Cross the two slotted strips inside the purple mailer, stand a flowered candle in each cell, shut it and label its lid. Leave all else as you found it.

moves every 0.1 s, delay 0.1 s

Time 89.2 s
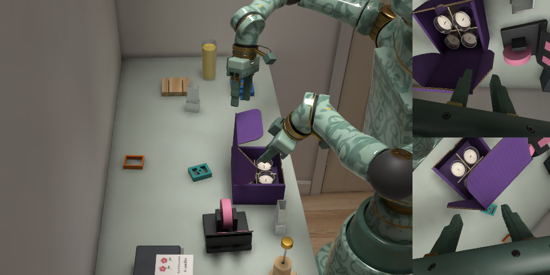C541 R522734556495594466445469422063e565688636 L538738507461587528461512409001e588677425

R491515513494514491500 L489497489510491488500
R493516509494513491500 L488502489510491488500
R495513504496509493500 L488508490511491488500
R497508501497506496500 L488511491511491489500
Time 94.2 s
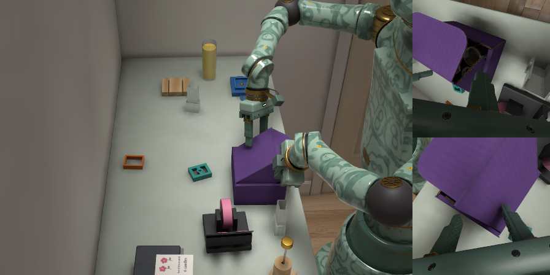C541 R536766551501594465443472423063e564703636 L552758512478587544498545411000e587686423

R495500504507484506500 L519472532493498505500
R496500503506488505500 L514484541492498505500
R497500502504492503500 L510496545493498505500
R498500502502496502500 L506507543494498505500
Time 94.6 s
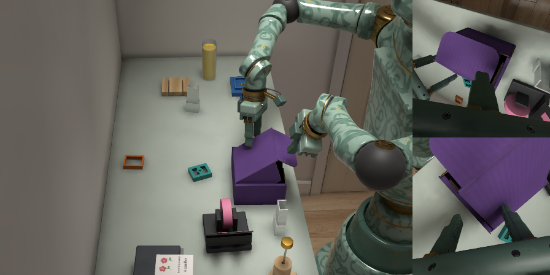C541 R534766552500596473463475411063e562700632 L559748526470589533498534406000e575673443

L503514537494498505500
L502515525496498504500
R501500500 L501512514498499502500
L500507505499500501500
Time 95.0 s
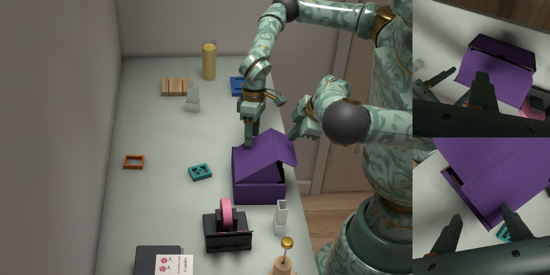C541 R534766553499597474465475410063e562700632 L560754540463590525499526404000e568673463

L501502501
hold
hold
L499502500500499500500
